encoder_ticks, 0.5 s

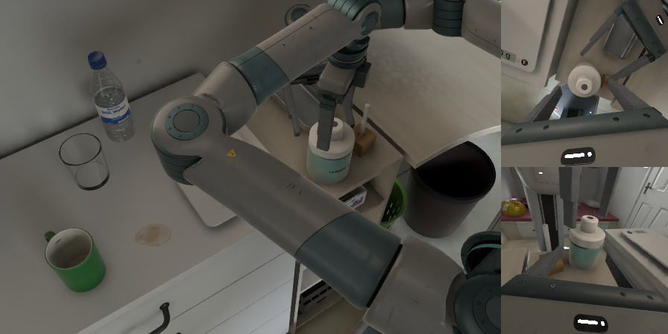R joints 74 31 -87 71 -34 97 -103, 523 -90 825, -74 57 -35, 61 79 0, 109. L joints 94 10 -83 109 96 -97 -64, 476 -54 901, 0 0 -100, 28 -96 0, 116. Torso joints 571. Base. Camera 119 554 1661, 43 -43 -79, -73 -68 -2
2890,2397,1055,2858,1666,3151,875,109,3119,2161,1109,3289,3145,949,1321,116,571,0,0,2048

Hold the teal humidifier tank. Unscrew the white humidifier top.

2850,2410,1054,2987,1641,3040,917,109,3071,2166,1076,3302,3087,978,1323,106,571,0,0,2048
